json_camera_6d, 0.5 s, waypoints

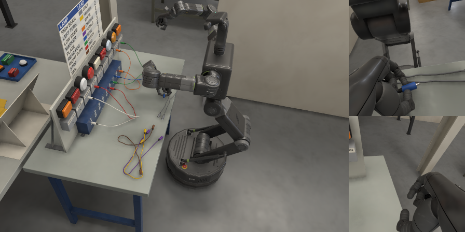R -105 -624 1961, -34 78 52, -63 -60 50, 12, tips 17 28 106, 17 66 108, 6 44 74, -10 40 66, -21 39 59. L -70 -131 1858, -6 94 35, -100 -3 -9, 1, tips 17 -35 106, 18 -57 108, 7 -45 62, -10 -42 56, -22 -42 51. Base. Camera 1299, 8 -68 -73
{"right": {"position": [-0.105, -0.624, 1.961], "rotation": [-0.700, 0.159, -0.696, -0.629, -0.599, 0.495], "gripper": 0.012, "thumb": [0.017, 0.028, 0.106], "index": [0.017, 0.066, 0.108], "middle": [0.006, 0.044, 0.074], "ring": [-0.010, 0.040, 0.066], "little": [-0.021, 0.039, 0.059]}, "left": {"position": [-0.070, -0.131, 1.858], "rotation": [0.075, 0.350, -0.934, -0.995, -0.031, -0.091], "gripper": 0.001, "thumb": [0.017, -0.035, 0.106], "index": [0.018, -0.057, 0.108], "middle": [0.007, -0.045, 0.062], "ring": [-0.010, -0.042, 0.056], "little": [-0.022, -0.042, 0.051]}, "base": [0.000, 0.000, 0.000]}

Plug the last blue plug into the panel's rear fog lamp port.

{"right": {"position": [-0.105, -0.624, 1.962], "rotation": [-0.705, 0.156, -0.692, -0.624, -0.601, 0.500], "gripper": 0.013, "thumb": [0.016, 0.028, 0.107], "index": [0.017, 0.067, 0.108], "middle": [0.006, 0.044, 0.075], "ring": [-0.010, 0.040, 0.064], "little": [-0.022, 0.039, 0.059]}, "left": {"position": [-0.112, -0.208, 1.789], "rotation": [-0.262, 0.300, -0.917, -0.886, -0.452, 0.106], "gripper": 0.000, "thumb": [0.019, -0.050, 0.098], "index": [0.022, -0.041, 0.098], "middle": [0.007, -0.045, 0.063], "ring": [-0.010, -0.042, 0.055], "little": [-0.022, -0.042, 0.050]}, "base": [0.000, 0.000, 0.000]}
